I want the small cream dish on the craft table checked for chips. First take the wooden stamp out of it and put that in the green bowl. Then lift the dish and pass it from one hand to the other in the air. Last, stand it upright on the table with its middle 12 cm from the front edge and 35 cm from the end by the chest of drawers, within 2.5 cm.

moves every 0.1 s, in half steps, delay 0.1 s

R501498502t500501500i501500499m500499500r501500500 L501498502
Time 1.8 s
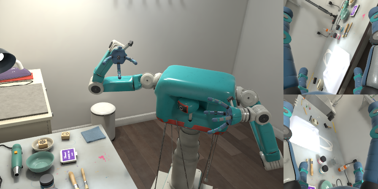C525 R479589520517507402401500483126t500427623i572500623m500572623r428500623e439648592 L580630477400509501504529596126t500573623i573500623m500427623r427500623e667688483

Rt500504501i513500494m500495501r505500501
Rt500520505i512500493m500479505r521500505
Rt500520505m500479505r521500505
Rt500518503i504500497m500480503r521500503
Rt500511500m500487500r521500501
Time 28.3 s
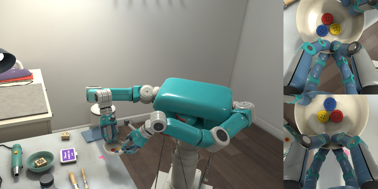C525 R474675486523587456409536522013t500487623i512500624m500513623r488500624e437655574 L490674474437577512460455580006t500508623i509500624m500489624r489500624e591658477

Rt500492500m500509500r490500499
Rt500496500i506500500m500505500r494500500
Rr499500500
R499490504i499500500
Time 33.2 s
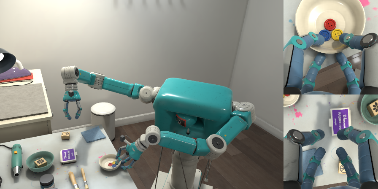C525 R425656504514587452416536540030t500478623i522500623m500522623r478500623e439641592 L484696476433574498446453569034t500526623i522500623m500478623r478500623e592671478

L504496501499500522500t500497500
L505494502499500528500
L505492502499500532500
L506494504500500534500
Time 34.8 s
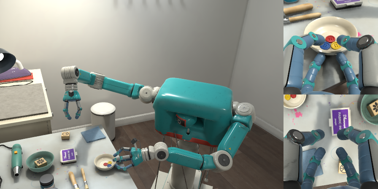C525 R425656504514587452416536540030t500478623i522500623m500522623r478500623e439641592 L478694476404527497479432570031t500522623i522500623m500478623r478500623e600690480

L472498499
L477498500
L483496500
L485496501
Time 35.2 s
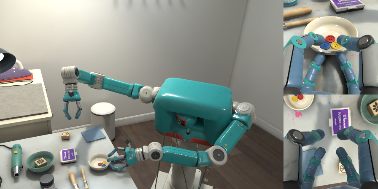C525 R425656504514587452416536540030t500478623i522500623m500522623r478500623e439641592 L472694476404527497479432570031t500522623i522500623m500478623r478500623e595686482

L492496501
hold
hold
L501498502
hold
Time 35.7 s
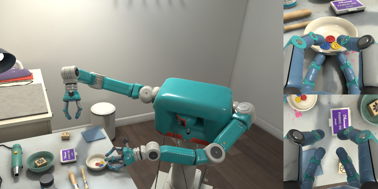C525 R425656504514587452416536540030t500478623i522500623m500522623r478500623e439641592 L470694476404527497479432570031t500522623i522500623m500478623r478500623e594685483

L509494501
L520488501
L535480502501500496500
L546470503501500491500
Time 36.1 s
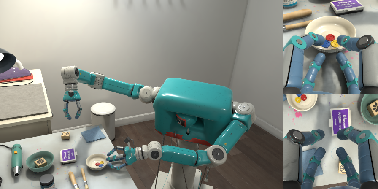C525 R425656504514587452416536540030t500478623i522500623m500522623r478500623e439641592 L474692476404528497478432570031t500522623i522500623m500478623r478500623e597687481

L552456502500500483500
L553444504499500475500
L548440504500500470500
L543444501502500470500
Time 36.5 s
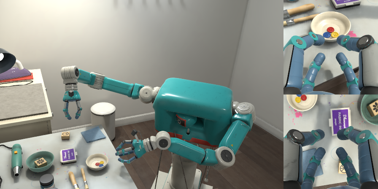C525 R425656504514587452416536540030t500478623i522500623m500522623r478500623e439641592 L484683476409541497468436570031t500522623i522500623m500478623r478500623e602683475

L539446503502500470500
L537446503500500470500
L533450503501500472500
L527460503502500476500
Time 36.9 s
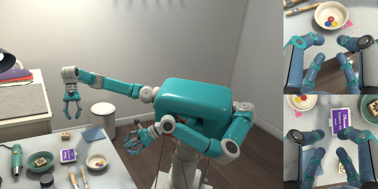C525 R425656504514587452416536540030t500478623i522500623m500522623r478500623e439641592 L494671476422563497453445569031t500522623i522500623m500478623r478500623e601666469

L522470501500500483500
L517476500500500487500
L509484501
hold
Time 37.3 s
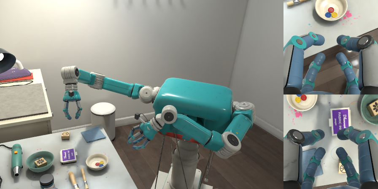C525 R425656504514587452416536540030t500478623i522500623m500522623r478500623e439641592 L498666476429570498448450569031t500522623i522500623m500478623r478500623e601659469

hold
hold
hold
hold
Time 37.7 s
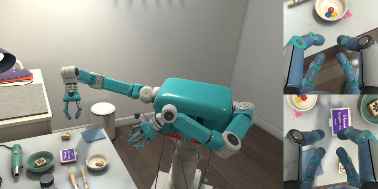C525 R425656504514587452416536540030t500478623i522500623m500522623r478500623e439641592 L498666476429570498448450569031t500522623i522500623m500478623r478500623e601659469

hold
hold
hold
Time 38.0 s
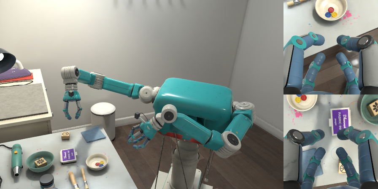C525 R425656504514587452416536540030t500478623i522500623m500522623r478500623e439641592 L498666476429570498448450569031t500522623i522500623m500478623r478500623e601659469

hold
hold
hold
hold
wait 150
done
